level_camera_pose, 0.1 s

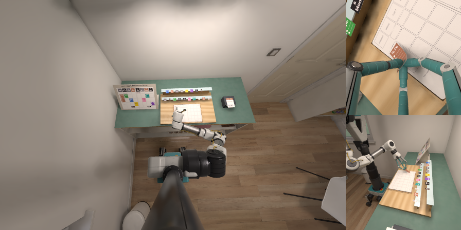R 34 1119 479, -2 87 48, 3 49 -87, 0, tips 0 -7 199, 6 3 199, -4 3 198. Base. Camera 1194, 0 93 38, 100 0 0
R509780370498587548503549413000t500500500i500500500m500500500 B500500500

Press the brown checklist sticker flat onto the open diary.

R509779370498588547503547412000t500503499i498498499m506495497
